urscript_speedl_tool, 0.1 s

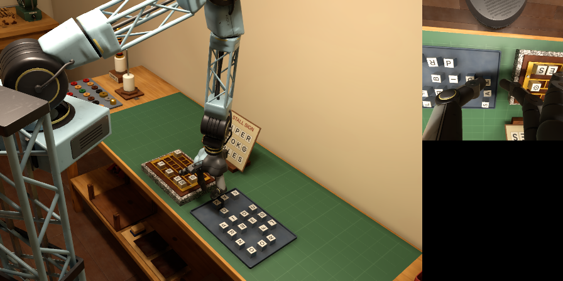R 46 999 1173, -3 100 3, -64 -5 76, 28, tips 0 -26 175, 30 122 160, 0 25 179, -30 124 157. Camera 1094, 3 56 83, 100 -5 0

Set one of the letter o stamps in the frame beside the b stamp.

speedl(in_tool([-0.023, -0.255, -0.011, 0.00, 0.00, 0.00]), a=5)
rq_move(208)
set_thumb([0.000, 0.000, 0.000])
set_index([0.000, 0.000, 0.000])
set_middle([0.000, 0.000, 0.000])
set_ring([0.000, 0.000, 0.000])
